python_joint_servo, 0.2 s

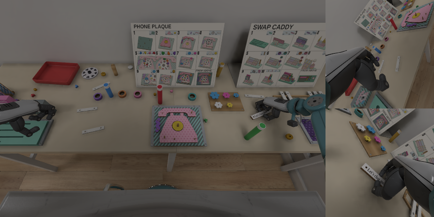R joints 20 38 4 63 64 -61 -54, 485 -474 781, 0 0 -100, 90 43 0, 7, tips 18 31 107, 18 61 109, 6 44 66. L joints 50 104 -73 127 85 -25 -6, 342 390 953, 0 0 -100, -87 50 0, 17, tips 17 -24 106, 17 -70 108, 6 -44 74. Torso joints 346. Base. Head 0 57. Camera 125 0 1388, 54 0 -84, 0 -100 0
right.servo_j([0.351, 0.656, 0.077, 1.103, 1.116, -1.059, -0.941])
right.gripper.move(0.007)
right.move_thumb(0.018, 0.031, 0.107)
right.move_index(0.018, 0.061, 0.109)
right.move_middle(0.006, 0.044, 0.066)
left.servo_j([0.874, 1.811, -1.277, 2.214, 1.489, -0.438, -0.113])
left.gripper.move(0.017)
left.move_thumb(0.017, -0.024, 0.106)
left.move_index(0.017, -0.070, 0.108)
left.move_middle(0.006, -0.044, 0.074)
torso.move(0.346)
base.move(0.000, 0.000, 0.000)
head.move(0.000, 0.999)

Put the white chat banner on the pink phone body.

right.servo_j([0.306, 0.665, 0.087, 1.216, 1.086, -1.076, -0.838])
right.gripper.move(0.000)
right.move_thumb(0.019, 0.045, 0.099)
right.move_index(0.021, 0.045, 0.100)
right.move_middle(0.006, 0.044, 0.063)
left.servo_j([0.874, 1.812, -1.277, 2.213, 1.491, -0.438, -0.115])
left.move_thumb(0.017, -0.025, 0.106)
left.move_index(0.016, -0.070, 0.108)
